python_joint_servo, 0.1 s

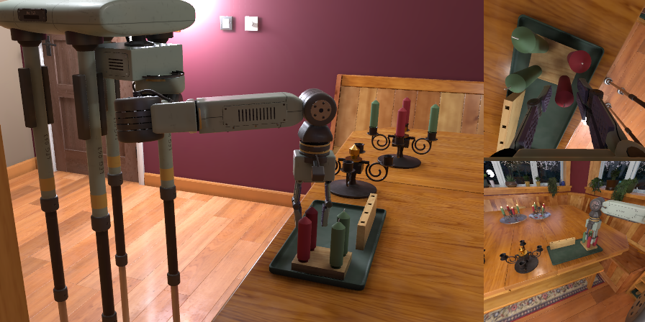R joints 60 99 -85 100 -80 93 99, 729 -80 874, 0 0 -100, -85 -53 0, 45. Torso joints 617. Base. Camera 1164 -1002 1324, -53 79 -30, 83 56 0
arm.servo_j([1.044, 1.732, -1.491, 1.747, -1.399, 1.620, 1.722])
arm.gripper.move(0.045)
torso.move(0.617)
base.move(0.000, 0.000, 0.000)

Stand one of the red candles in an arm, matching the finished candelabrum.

arm.servo_j([1.045, 1.721, -1.504, 1.754, -1.413, 1.607, 1.725])
